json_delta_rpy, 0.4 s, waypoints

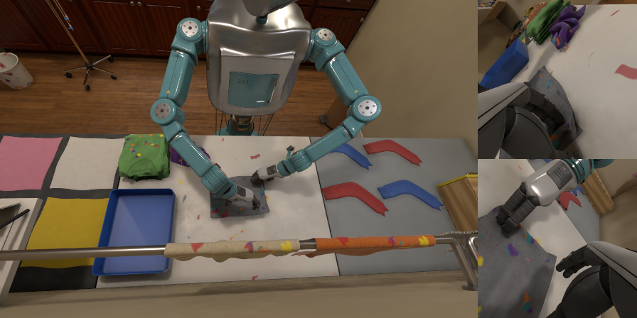R 597 -45 72, 20 -1 -98, 6 100 0, 92, tips 15 -7 125, 21 100 125, 4 100 125. L 472 60 16, 4 -1 -100, -12 99 -2, 47, tips 15 -16 124, 21 -77 125, 4 -78 125. Base. Camera 812 -132 905, -45 9 -89, 2 100 9

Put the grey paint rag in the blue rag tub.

{"right": {"thumb": {"thumb_x": 0.1, "thumb_y": -0.1, "thumb_z": 0.2}, "index": {"index_x": -0.1, "index_y": 0.1, "index_z": 0.0}, "middle": {"middle_x": 0.1, "middle_y": -0.2, "middle_z": 0.0}}, "left": {"position": {"x": 0.0, "y": 2.4, "z": 4.1}, "grip": 0.53, "thumb": {"thumb_x": 0.0, "thumb_y": 3.5, "thumb_z": 0.0}, "index": {"index_x": 0.0, "index_y": -3.9, "index_z": 0.0}, "middle": {"middle_x": 0.0, "middle_y": -4.0, "middle_z": 0.0}}, "base": {"forward": 0.0, "left": -0.2, "turn_left": 0.0}}
